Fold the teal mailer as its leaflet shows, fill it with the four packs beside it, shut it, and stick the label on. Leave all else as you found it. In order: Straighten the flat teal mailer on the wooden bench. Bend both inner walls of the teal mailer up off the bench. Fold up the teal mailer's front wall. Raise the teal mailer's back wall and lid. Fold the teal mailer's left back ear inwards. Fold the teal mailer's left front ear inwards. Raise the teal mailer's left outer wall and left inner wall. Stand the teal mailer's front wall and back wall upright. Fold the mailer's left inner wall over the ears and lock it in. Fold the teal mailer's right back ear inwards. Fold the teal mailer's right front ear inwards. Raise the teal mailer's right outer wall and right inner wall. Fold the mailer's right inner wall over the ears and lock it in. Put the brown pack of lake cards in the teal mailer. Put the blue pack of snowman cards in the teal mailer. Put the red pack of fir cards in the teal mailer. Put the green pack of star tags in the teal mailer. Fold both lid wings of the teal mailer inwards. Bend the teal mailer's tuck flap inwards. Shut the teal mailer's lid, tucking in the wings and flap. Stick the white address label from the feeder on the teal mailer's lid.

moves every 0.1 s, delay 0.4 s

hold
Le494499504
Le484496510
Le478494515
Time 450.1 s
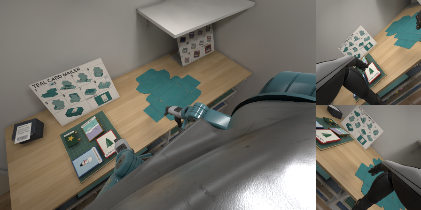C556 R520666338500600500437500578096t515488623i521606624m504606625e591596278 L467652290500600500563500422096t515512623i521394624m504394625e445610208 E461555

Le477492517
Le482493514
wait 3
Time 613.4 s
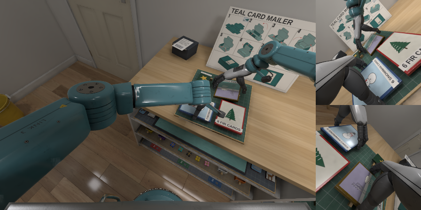C555 R585626363516598493412518544096t515480619i521613620m504614621e600550293 L545626336500600500454500411096t516513622i521387620m504395624e463565296 E500554

Lt501490502m501509501
Lt501489502
hold
Lt499491502
hold
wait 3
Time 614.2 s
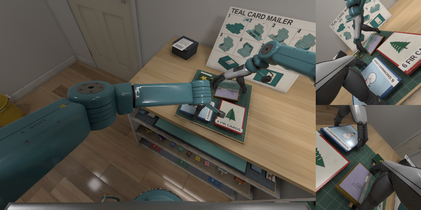C555 R585626363516598493412518544096t515480619i521613620m504614621e600550293 L545626336500600501454501411096t518511623i521387620m504395624e463565296 E500554

hold
Rt500506503m500491502
Rt501513505m499491502
Rt501505502m500497502
Rt501506502m500496502
Rt500502501m500491501
Rm500491501
hold
Rt500504501m500494501
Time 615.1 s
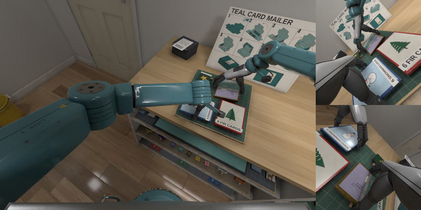C555 R585626363516598493412518544096t516488622i521613620m504608623e600550293 L545626336500600500454500411096t518512623i521387620m504395624e463565296 E500554

Rm500495501
hold
hold
Rt501511502m500491501
Rt501512502
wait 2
Rt499508502m500490501
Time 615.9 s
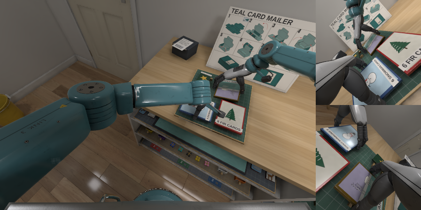C555 R585626363516598493412518544096t516487622i521613620m504606623e600550293 L545626336500600500454500411096t518511623i521387620m504395624e463565296 E500554

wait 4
R500495500 L500495500
R500488500 L500488500
R499478499 L499478500
R496471496 L495471498
R487469487501501501500 L481469494500504500500
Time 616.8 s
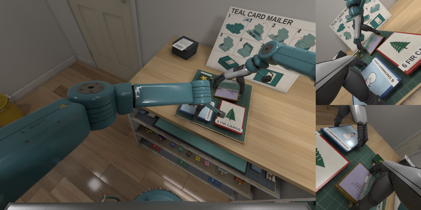C555 R585626363516598493412518544096t517489623i521613620m503606623e600550293 L545625336500600500454500411096t518511623i521387620m504395624e463565296 E500554

R476471476501501502500e529475478 L467472489499508500500
R469477468501500503500e527477477 L457478487500510500500e448489512
R466484465501500504500e522483479 L454485485500510500500e445490507
R466490464501500504500e518488481 L452491485499510501500
R465492463501500504500e514491484 L452494484499511501500
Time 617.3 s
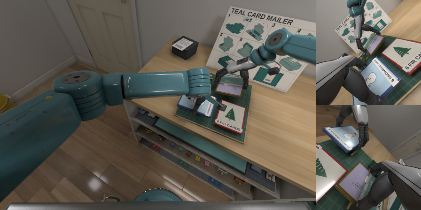C555 R583615361516598493412517544096t517489623i521613620m503606623e607543289 L541614335500600501452501412096t518511623i521387620m504395624e457561299 E500554

R464493463501500504500e511492486 L451495484499511500500
R464493463501500504500e508493489 L451495484499510500500
R465494463501500504500e506493491 L451496484499510501500
R465495464501501504500 L451496484500510501500
R465494464501501504500 L451495484500510500500
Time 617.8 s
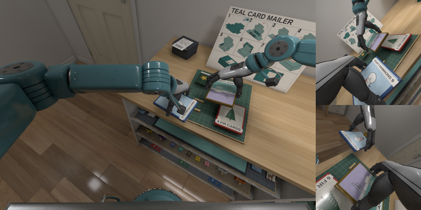C555 R564606341510599496411510545096t517489623i521613620m503606623e618534278 L515606326500600501435501424096t518511623i521387620m504395624e428556302 E500554

R465494463500500503500 L451496484499510500500
R465493464501500503500 L452495485499511500500
R467494467501500503500 L452495485499511501500
R479496479500501503500 L452495484500510501500
R493498492 L455496485500509500500
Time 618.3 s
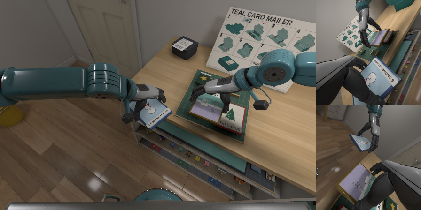C555 R547604324504600499411504546096t517489623i521613620m503606623e621531274 L492604319500600501424501435096t518511623i521387620m504395624e400553292 E500554

R500500499 L472497491499506500500
L490499498
hold
hold
L500499500
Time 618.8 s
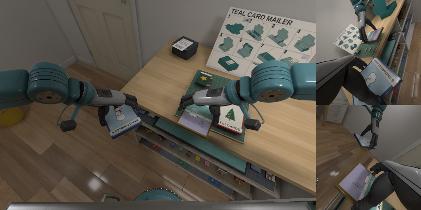C555 R534601310500600500412500547096t517489623i521613620m503606623e620531275 L465602310500600501412501452096t518511623i521387620m504395624e378546273 E500554

B500496498
B499489493
B498481488
B498474483
B498467479
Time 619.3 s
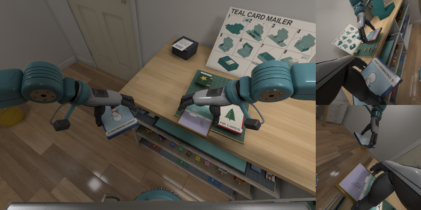C555 R534601311500600500412500547096t517489623i521613620m503606623e620531275 L464601310500600500412500453096t518511623i521387620m504395624e377545270 E500554

B497460475
B496454471
B495449467
B495444464
B494440462
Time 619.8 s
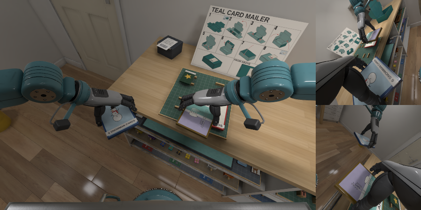C555 R534601311500600500412500547096t517489623i521613620m503606623e621531275 L464601310500600500412500453096t518511623i521387620m504395624e377545271 E500554

B493436460
B493434458
B493432456
B493431455
B493430455
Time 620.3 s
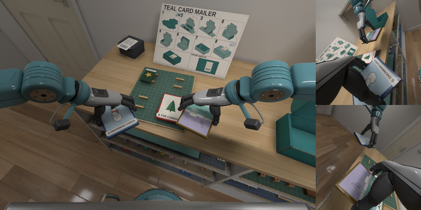C555 R534601310500600500412500547096t517489623i521613620m503606623e616531277 L464601310500600500412500453096t518511623i521387620m504395624e372545269 E500554

B493431456
B493432457
B493435459
B494438460
B494441462
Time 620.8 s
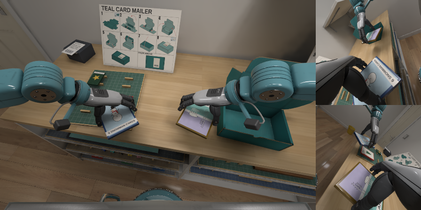C555 R534601311500600500412500547096t517489623i521613620m503606623e615531277 L464601310500600500412500453096t518511623i521387620m504395624e372545268 E500554

B495446465
B496451469
B496457473
B497463477
B498470481
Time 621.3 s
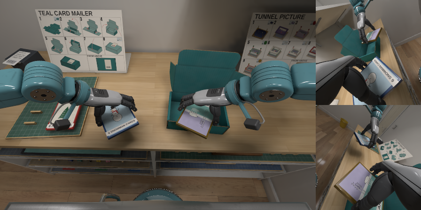C555 R534601311499600500412500547096t517489623i521613620m503606623e616531277 L464601310500600500412500453096t518511623i521387620m504395624e373545269 E500554

B498477485
B499484490
B500492495
hold
hold
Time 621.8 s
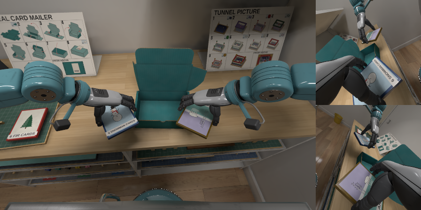C555 R534601311499600500412500547096t517489623i521613620m503606623e618531276 L464601310500600500412500453096t518511623i521387620m504395624e375545270 E500554

hold
hold
hold
hold
hold
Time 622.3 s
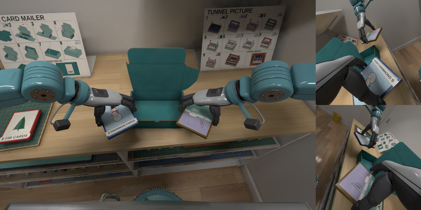C555 R534601311500600500412500547096t517489623i521613620m503606623e621531275 L464601310500600500412500453096t518511623i521387620m504395624e377545271 E500554

R491500503500507500500 L487500504500494500500
R482500507500515500500 L474501508500487500500
R477500509500519500500 L468502509500484500500
R477500509500519500500 L468502509500484500500
R478500509500519501500 L469501510500484500500
R478500509500518501500 L469501510500484500500
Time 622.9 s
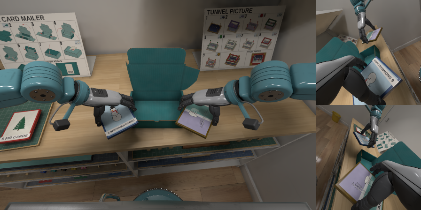C555 R534601311500600500412500548096t517489623i521613620m503606623e619531276 L464601310500600500412500452096t518511623i521387620m504395624e376545269 E500554

R478500509500518500500 L469502509500485501500
R478500508500519500500e470505522 L471502509500486501500
R478500509500519501500e467503521 L482501506500491500500
R478500509500518501500e467505519 L493500502
R478500509500518500500e465506518
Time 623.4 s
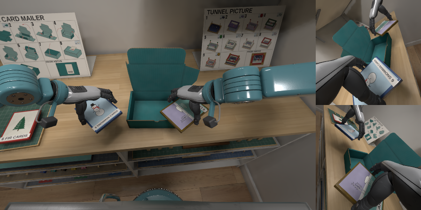C555 R521602316499600499435500576096t517489623i521613620m503606623e608536288 L445602316501600500432500427096t518511623i521387620m504395624e369544257 E500554

R478500508500518500500
R478500508500519500500
R478501508500519500500
R480502510501517500500
R483506512501515500500
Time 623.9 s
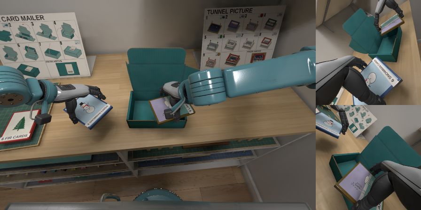C555 R509602321498600499465500594096t517489623i521613620m503606623e591539299 L437603318500600500442500418096t518511623i521387620m504395624e368543253 E500554

R489515517500510500500
R494522521e489511500
R498517515e496506500
hold
hold
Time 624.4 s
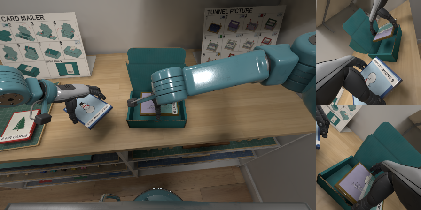C555 R498603326498600500496500600096t517489623i521613620m503606623e573543304 L437603318500600500442500418096t518511623i521387620m504395624e368543253 E500554

hold
hold
hold
R499500500
hold
